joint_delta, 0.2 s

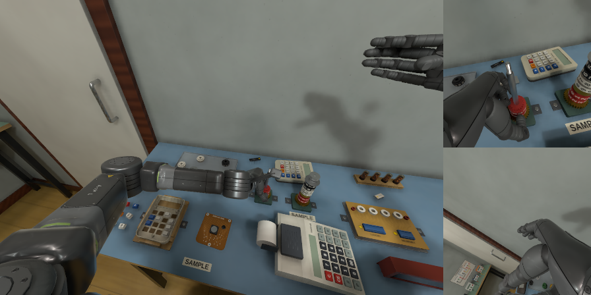R joints 67 42 -18 106 -79 58 -103, 461 -114 505, -19 98 -3, 98 19 -1, 96, tips 15 -12 123, 21 106 124, 4 106 125, -13 107 122, -28 104 102. L joints 65 34 -83 112 24 -68 111, 497 21 46, 13 -48 -87, -96 -27 1, 28, tips 16 -17 107, 16 -76 108, 6 -44 74, -10 -40 66, -21 -39 59. Torso joints 270. Camera 103 30 568, 70 28 -65, 36 -93 -2

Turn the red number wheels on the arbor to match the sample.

R500500500500500500501500 L492533504522500511495501t499500500i500500500m500500500r500500499l500500500
